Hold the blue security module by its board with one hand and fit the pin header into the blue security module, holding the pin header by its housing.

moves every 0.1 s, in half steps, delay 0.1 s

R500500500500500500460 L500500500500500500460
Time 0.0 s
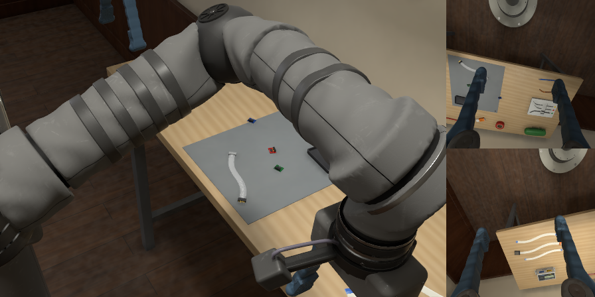C542 R533625314500600500454500589124e503578390 L450623478500600500442500581124e395584535

R488492505493502505460 L512512504500498500460
R471478516479506514460 L530528512499496502460
R453464524468508521500 L548546517497492501500
R444456531459510526460 L558554522496490503500
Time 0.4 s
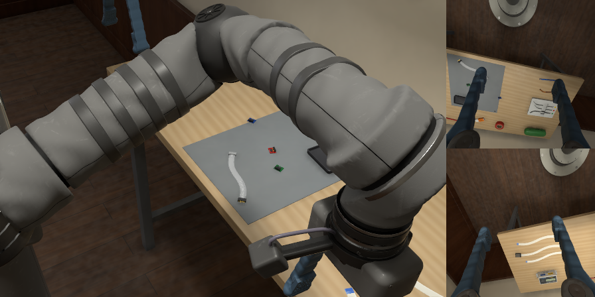C542 R530624315497600494455503589103e502579392 L453626479499600500441500581123e396585535

R439454533458512527460 L563558523497490501460
R439454533455514528460 L563558523497490501460
R438454535455514528460e463568560 L565558524497490501460
R438454535455514528460e480598546 L565556524497490501460
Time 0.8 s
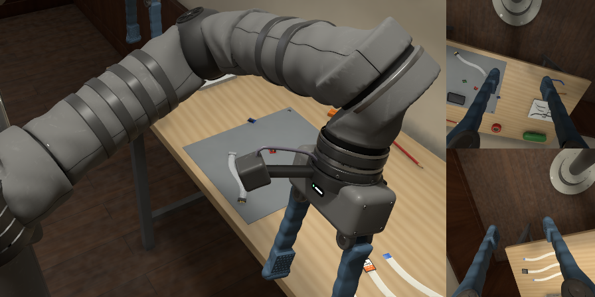C542 R521617320482595473459518590080e495586403 L462635482498600498436500577068e400589535

R438454535456516526460e494622528 L566554522497490501475
R439454537455516524481e500632516 L566554524497490501500
R440454540455518524500e498626508 L566554524497490501500
R440456543455518524500e494616503 L568554525497490501500
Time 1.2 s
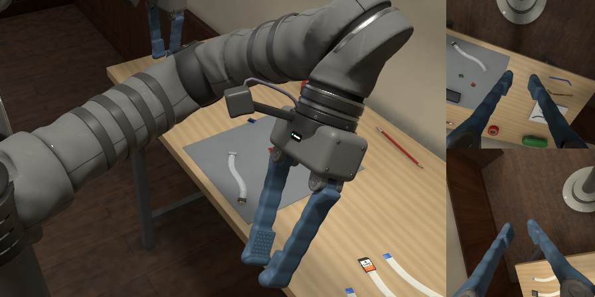C542 R512609326468582453463534586026e492602410 L472643486497600496432501574030e406593534

R440456543455518524500e491604500 L566554524497490501500
R440456543455520521500e488596498 L567552523497490501500
R440456543456520519500e484590496 L569552524497490501500
R441458546454520518500e488588489 L569550524497490501500
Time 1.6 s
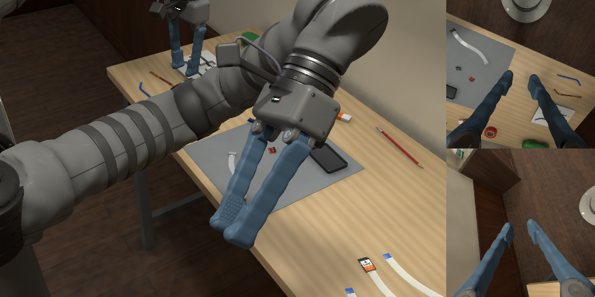C542 R502602332454565439466551579026e491620410 L483651489496600494428501570030e412598532

R441458546454520518500e491592479 L568552525497490501500
R442458548453522516500e497594469 L568552525497488501500
R441460550453522516500e502594458 L568552525497490501500
R443462551452522513500e504592450 L569552524499490502500
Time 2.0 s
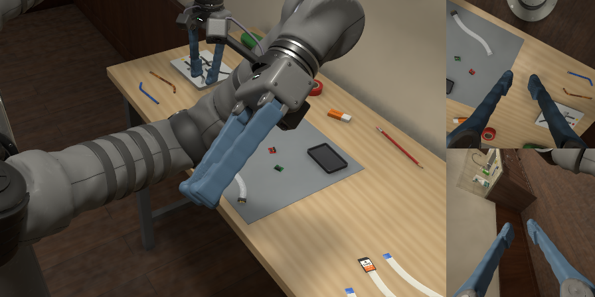C542 R493596340443544430468566568026e489634408 L494659493495599492424501566030e419602529

R444462554452522513500e506588442 L567554523499490502500
R443464555451522510500e509584437 L566554522499490502500
R443466560452524508500e506576438 L565556524499490502500
R443468563451524507500e503568445 L565558524497490501500
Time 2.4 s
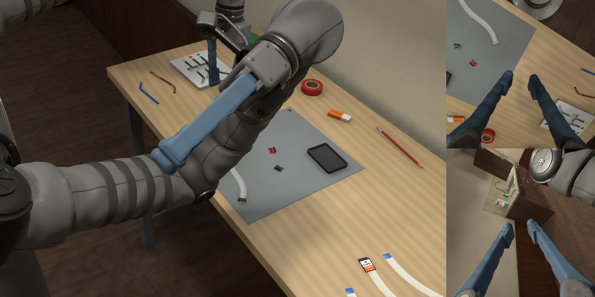C542 R485590348434522428470580552026e489648400 L504668497493599490421501562030e427606525

R444470565451524506500e498560449 L563560523497490501500
R447472569451522503500 L561562522497490501500
R448476572452522501500 L558564520499490502500
R450480575451522498500 L553568520499492502500
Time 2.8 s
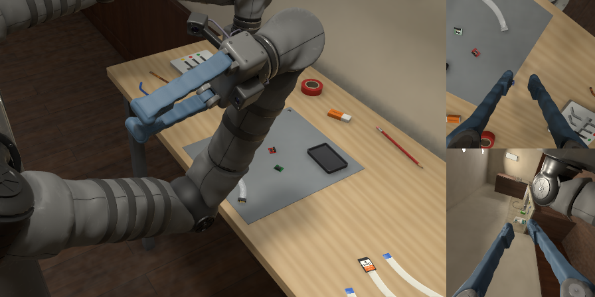C542 R476585358426502433473591533026e489658393 L514677500492599488418501557030e435610518

R452486581452524497500 L546572516499494502500
R453490586451524494500 L538576514500494500500
R463496573460520494500 L527566510
R476498548
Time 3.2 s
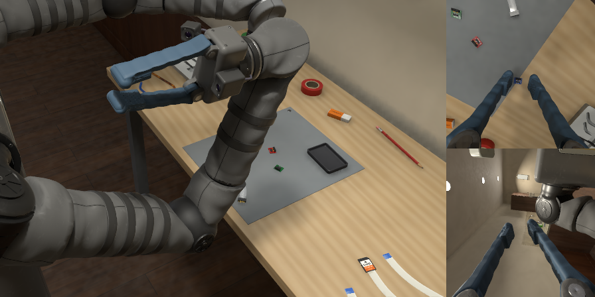C542 R469583371419487443477597511026e489664386 L521688503491599486416500554030e443616510

R488500523488508498500
R495500509 L502506501
hold
hold
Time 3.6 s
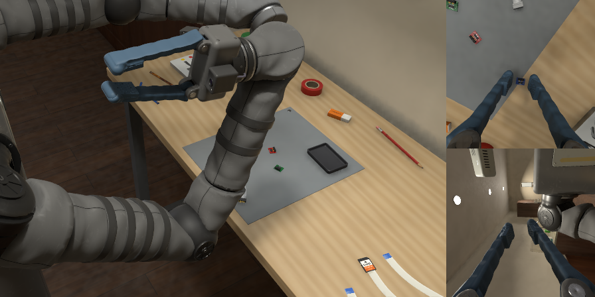C542 R466583375416484447479598504026e489666383 L522692503492599487416500553030e445618507

L500504500500500500495
L499520502
L496536503
L495542504
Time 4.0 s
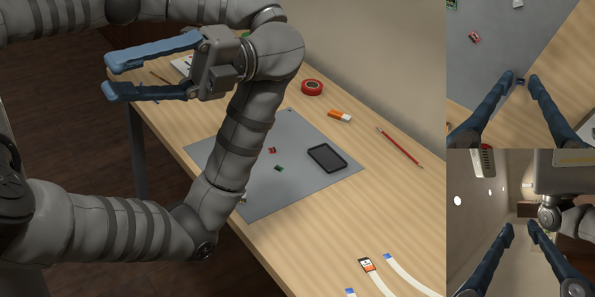C542 R466583375416484448479598504026e489666383 L522693503492599487415500553030e445619508

L496536503
L499524502
L500518500
hold
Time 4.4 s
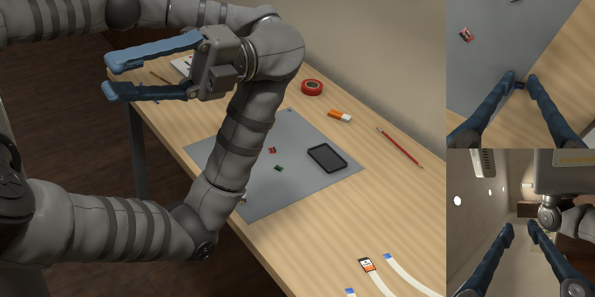C542 R466583375416484448479598504026e489666383 L522698504492599487415500553025e444622507

hold
hold
L500508500499500502486
hold
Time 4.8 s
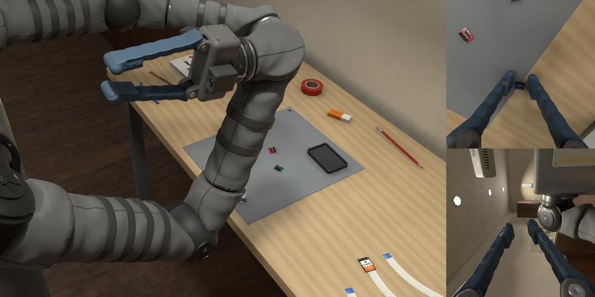C542 R466583375416484448479598504026e489666383 L522698504492599487415501553024e444622507

hold
L500508500502500501500
hold
hold
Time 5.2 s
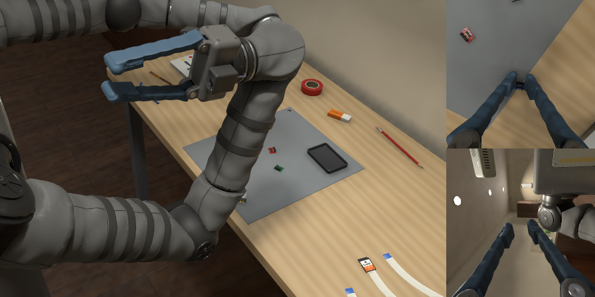C542 R466583375416484448479598504026e489666383 L522699503492599486416501553015e445622507

hold
L497506501499500502495
hold
hold
L496506503501500503504
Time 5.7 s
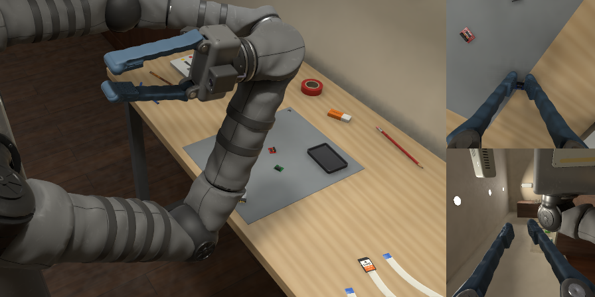C542 R466583375416484448479598504026e489666383 L522699503492599486416501554014e445622507

hold
hold
hold
R492502519492504498500 L493488496500484500500
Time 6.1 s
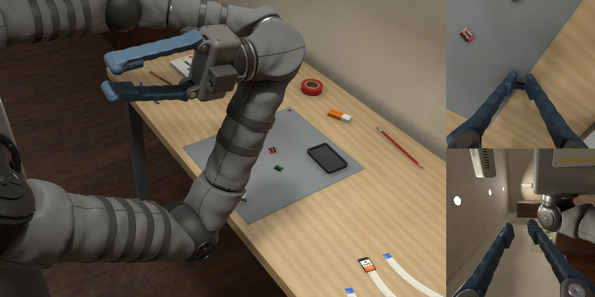C542 R466583375416484448479598504026e489666383 L522699503492599487416500554014e445622506

R486504538485508494500 L490470493498468499500
R481508556478512490500 L489460487496456498500
R481512565476516489500e506502489 L490458485495450497500e458502543
R483518570477516488500 L488466484492448498500
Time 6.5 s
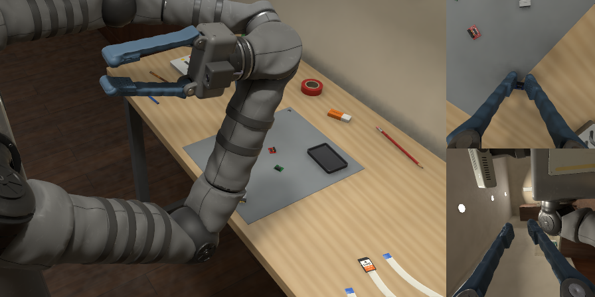C542 R464583381414483452482598498026e490666382 L521695502495599485408501540014e442621510

R484524576479518484500 L488472484492446498500
R488532577482518483500 L489476487492446498500
R491536579485520481500 L490478485492448498500
R497542578490520481500 L488480484491448500500
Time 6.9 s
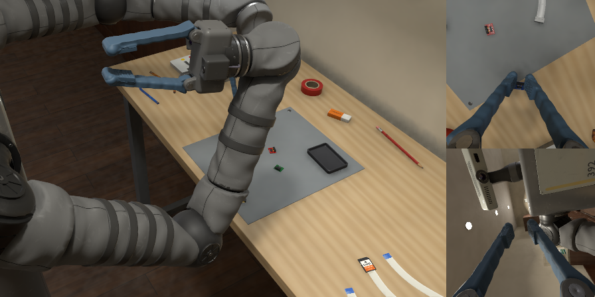C542 R462587392409485462489599488026e491666380 L519690500501598481401503512014e436623516

R501546578494520481500 L488482484488448501500
R506550574499520481500 L488482484488448501500
R508552573502520480500 L488484484487448502500
R512556570504520480500 L488484484487448502500
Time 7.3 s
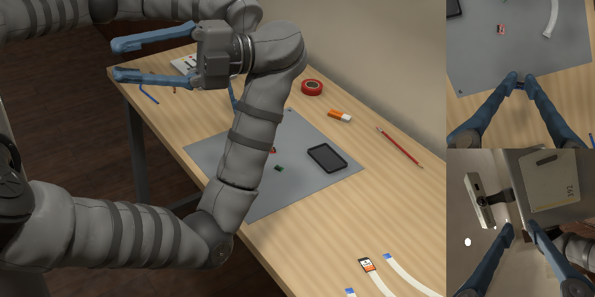C542 R462594404404493472497599485026e496663377 L517688498507597477401503484014e430625520

R516558568509518480500 L490484485486448501500
R518560567511520479500e551454452 L490486485486448501500
R520560563515520481500e547454455 L490486485485448503500
R524562561517520482500e540460460 L488484484485448503500
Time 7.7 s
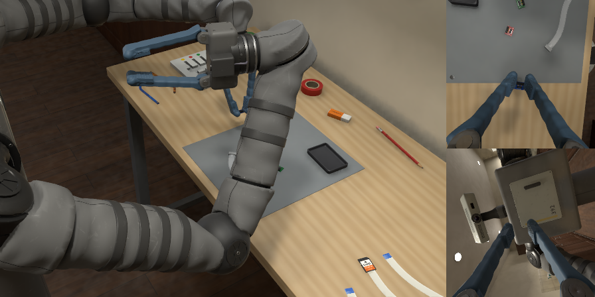C542 R465603415402504481506599489026e502658372 L515685495513595473410500457014e425628523

R525562559518520483500 L488486484484450505500
R526562557520518484500 L487486486482450504500e467532510
R527560555520518484500 L488486484481450506500
R529560552522518485500 L488486484481450506500
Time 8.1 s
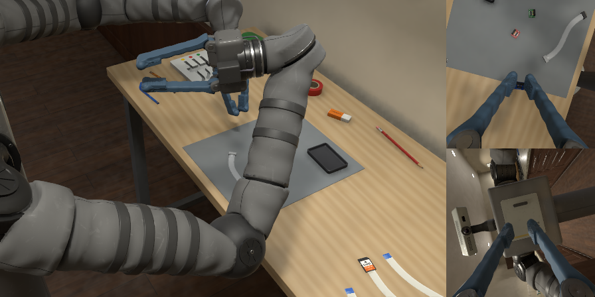C542 R468613424401513492514599498026e507652366 L514683493519593469425494434014e420632525

R527558551524516486500 L490486485481450506500
R528558549523516487500 L490488485478452506500
R529558547525516488500 L490488485478452506500
R528558545525516488500 L489488487478452506500
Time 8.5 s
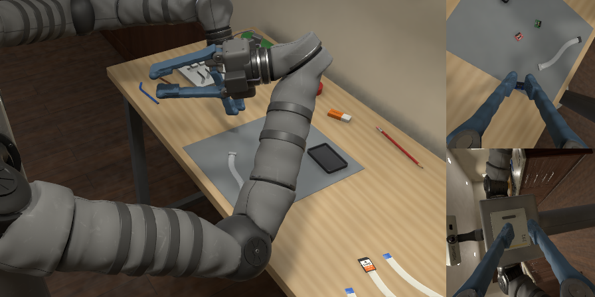C542 R473622432402521502521597509026e509650364 L512681491525590465446484418014e415636527

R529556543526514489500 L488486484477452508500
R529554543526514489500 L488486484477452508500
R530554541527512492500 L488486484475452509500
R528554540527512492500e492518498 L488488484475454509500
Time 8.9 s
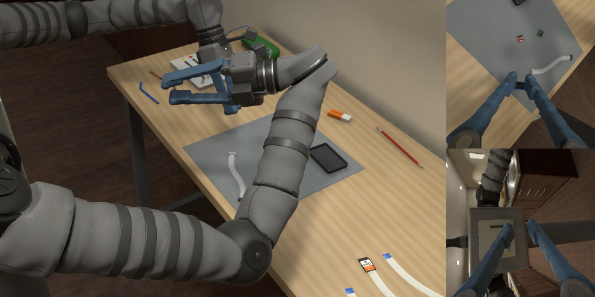C542 R477630439404525513527594520026e509651362 L510679488531587462469471409014e411640527

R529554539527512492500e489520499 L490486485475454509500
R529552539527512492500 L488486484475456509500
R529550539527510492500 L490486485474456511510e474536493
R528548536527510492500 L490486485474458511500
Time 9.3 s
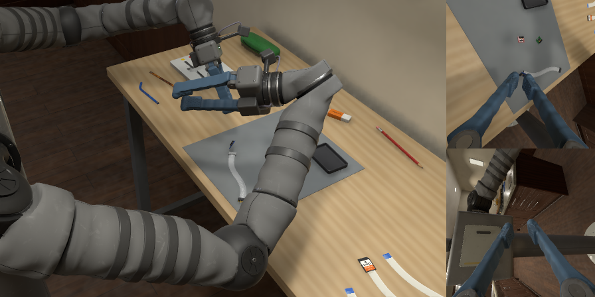C542 R482639445406526522533589532026e508653362 L508677486536584459494458409008e406645527

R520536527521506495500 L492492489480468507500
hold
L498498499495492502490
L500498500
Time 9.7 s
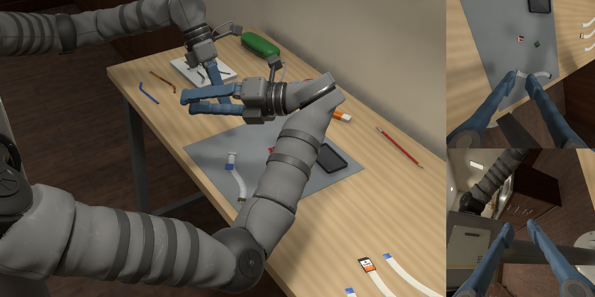C542 R485644449408526528536584540026e507655362 L507675484540581457510449414019e403649526

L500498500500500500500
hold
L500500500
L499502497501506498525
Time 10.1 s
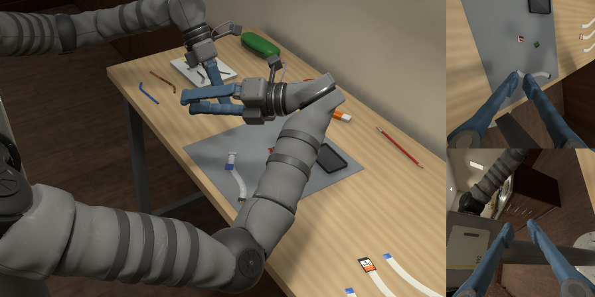C542 R485644449408526528536584540026e507655362 L507675484540581457511449415009e403649526

L500506491502520496500
L502512483502534492500
L502514479503546490500
L502516476502550488500
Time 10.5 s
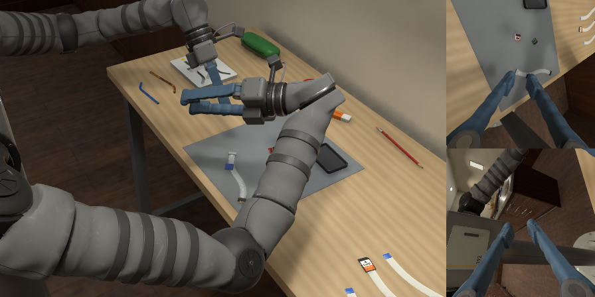C542 R485644449408526528536584540026e507655362 L507676483537580453500450414032e404649526

L501516473501552485500
L501514473501552485500
L500514475500550484500
L500512475500550484500
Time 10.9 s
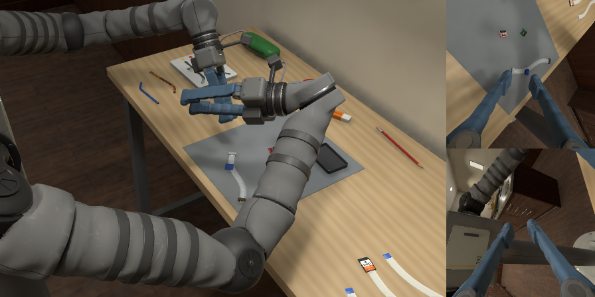C542 R485644449408526528536584540026e507655362 L507678479529578445473452417034e408648525

L500512475499550481500
L502512476497550480500
L502512476495550479500
L503512474495548479500
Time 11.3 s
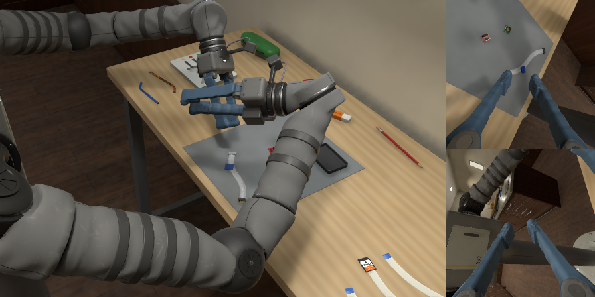C542 R485644449408526528536584540026e507655362 L507680475521575438447455428034e412647524

L501512473494548478500
L500512475494548477500
L500510475493548476500
L502510476493548476500
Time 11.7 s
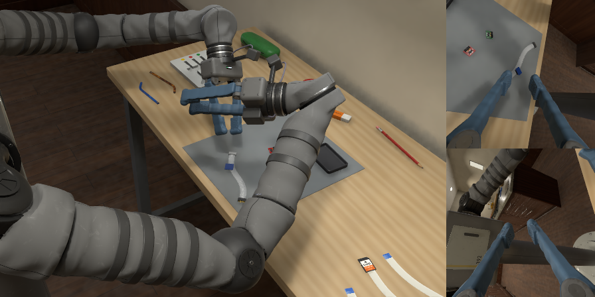C542 R485644449408526528536584540026e507655362 L508682471512571431425461446034e417646522

L502512476490546476500
L502512476488546475500
L502512476486544475500
L502512476486544472500
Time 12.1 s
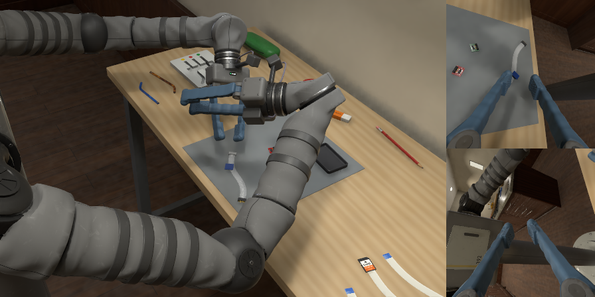C542 R485644449408526528536584540026e507655362 L508684467503566425410469469034e422645519

L500514475486544472500
L502514476486544472500
L502516476484542471500
L502520476483542473500
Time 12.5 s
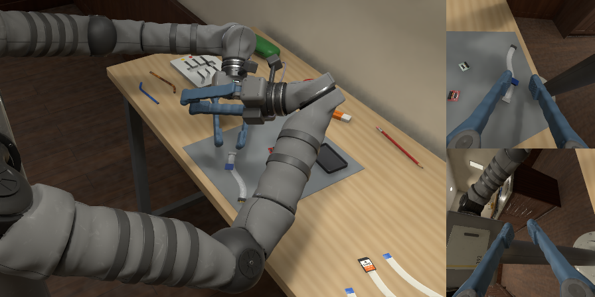C542 R485644449408526528536584540026e507655362 L508686464494560421402482494034e428644515

L500528475481540472500
L501530478482534474500
L500522487487524482500
L501512494
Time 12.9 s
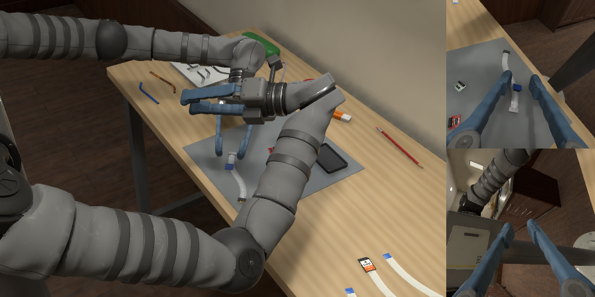C542 R485644449408526528536584540026e507655362 L508690460485554417401497515034e434644509

hold
hold
hold
hold
L499512497501498498496
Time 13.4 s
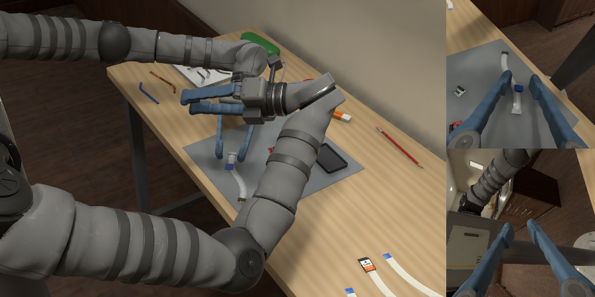C542 R485644449408526528536584540026e507655362 L508691459484553417402500519034e437643507

L497524496
L497530496500498500500
L498526499
L500520500
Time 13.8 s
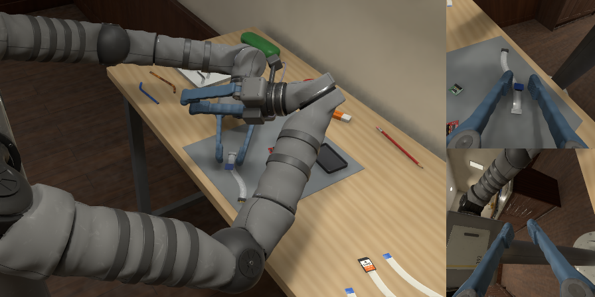C542 R485644449408526528536584540026e507655362 L508694459484553417402500518030e436645507

L500514500
hold
hold
hold
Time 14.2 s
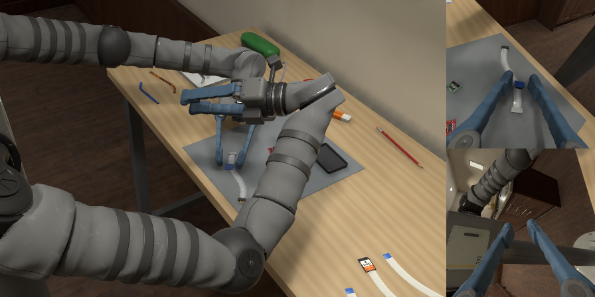C542 R485644449408526528536584540026e507655362 L508696459484553416402500518030e436646506

L500502500500500500490
L500502500500500500490
L500502500500500500490
hold
L499502497500500500490
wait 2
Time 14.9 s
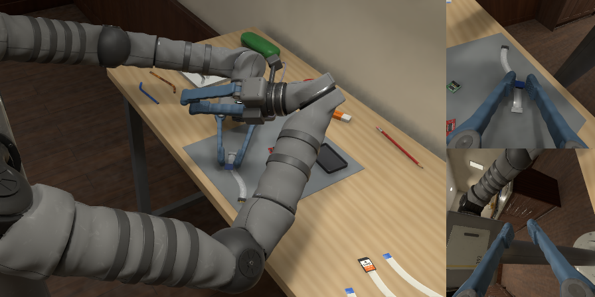C542 R485644449408526528536584540026e507655362 L508696459485553416402500518019e436646506

L500502500500500500496
hold
L500502500
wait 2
L499482518505500498500
L498468538510500499500
L497468564515500497500e489470528
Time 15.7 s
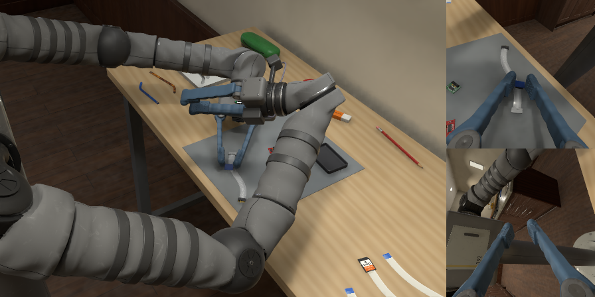C542 R485644449408526528536584540026e507655362 L508696459484553417402500518019e436646506

L495482581520500497500
L494500592520500497500
L495510597522500496500
L494510599522500496500
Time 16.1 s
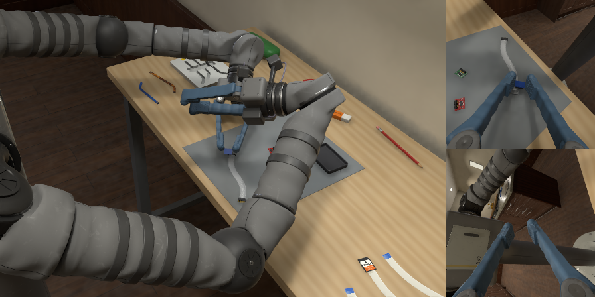C542 R485644449408526528536584540026e507655362 L507693470486561422402500518019e435641510

L495506593524496502500
L496502571522474526500
L498500542519448553500
L498500517518426576500
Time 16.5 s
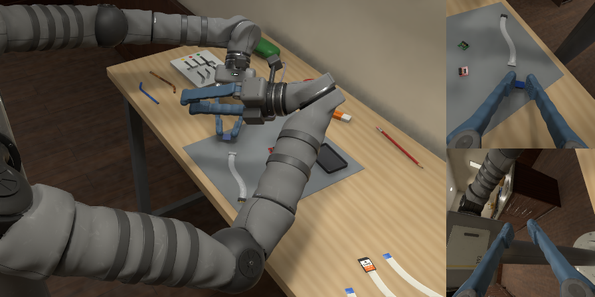C542 R485644449408526528536584540026e507655362 L507694485487569429401497515019e434636513

L500500504518416585500
L500500500516412588500
L501500498518410589500
L500502500518408589500
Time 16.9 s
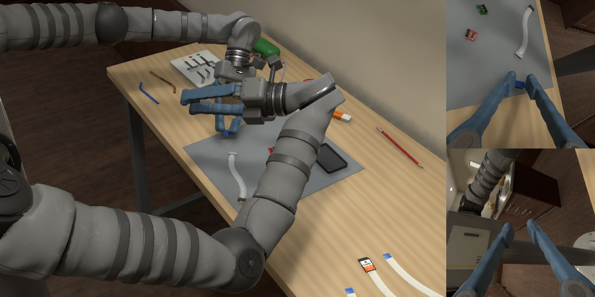C542 R485644449408526528536584540026e507655362 L506694487487571431414457473019e435635513

L500500500518408589500
L500500500516408588500e496514498
L500500500515408590500
L500500500515408590500
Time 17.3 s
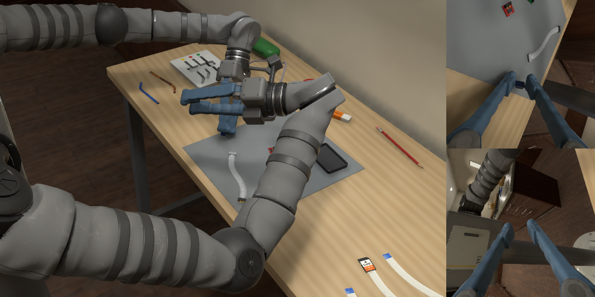C542 R485644449408526528536584540026e507655362 L506694487487571431465431436019e434636513

L500500500517408591500
L500500500517408591500
L500500500517408591500
L500500500517408591500
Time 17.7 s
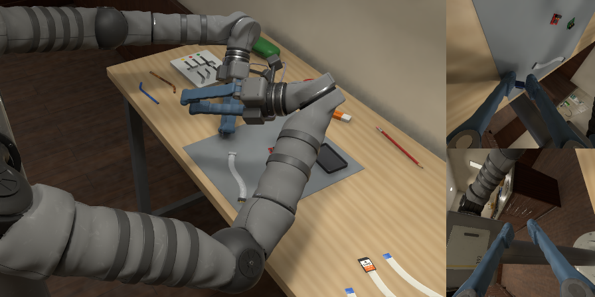C542 R485644449408526528536584540026e507655362 L506694487487571430532437430019e434638512

L500500500517408591500
L500500500517408591500
L500502500515412585500
L500512500511436563500
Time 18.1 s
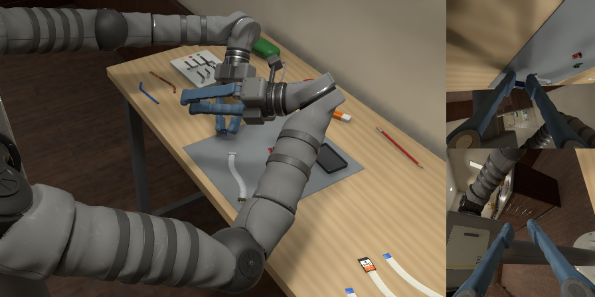C542 R485644449408526528536584540026e507655362 L506694487487571431585472456019e434638512

L498522499507462538500
L498522499
hold
hold
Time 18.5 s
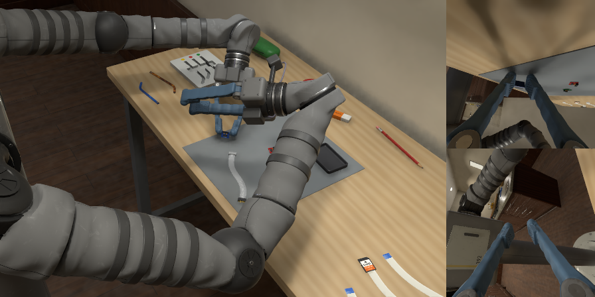C542 R485644449408526528536584540026e507655362 L506696487487571430598499481019e434640511

hold
hold
L500502500513500498510e487510507
L501502498527500496500
L501502498538500493500
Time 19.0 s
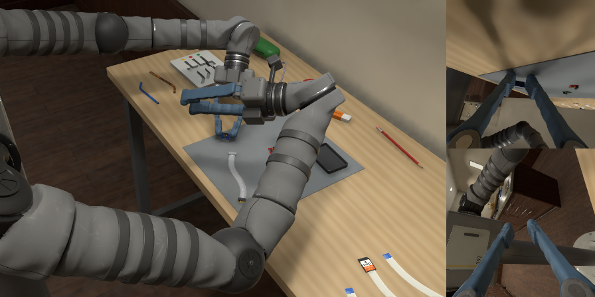C542 R485644449408526528536584540026e507655362 L506697487487571431598500482019e434640511

L503502499543500492500
L500504500543500492500
L501504498543500492491
L499504497541500492500
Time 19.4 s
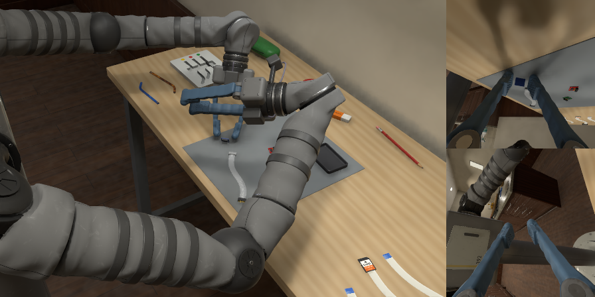C542 R485644449408526528536584540026e507655362 L506697486490585448598500482029e429642515

L501504498536500492500
L500504500533500493500
L500504504531500494500
L502502505527500496500
